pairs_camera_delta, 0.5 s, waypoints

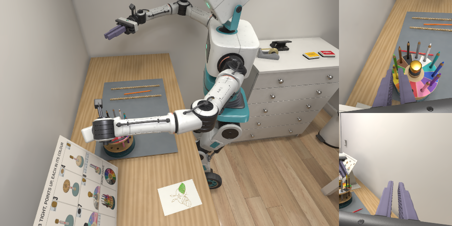R -324 -406 1035, -59 63 -50, -81 -44 40, 13. L -275 67 797, -35 8 93, 87 -33 36, 14. Base. Camera 1640, 2 -70 -71

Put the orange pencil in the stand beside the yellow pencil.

R: position x=+0 y=+0 z=+0 rotation rx=+0.1 ry=+0.2 rz=+0.0 | L: position x=+17 y=-35 z=-38 rotation rx=-0.1 ry=+0.1 rz=-0.1 | base forward=+0 left=+0 turn_left=+0.0
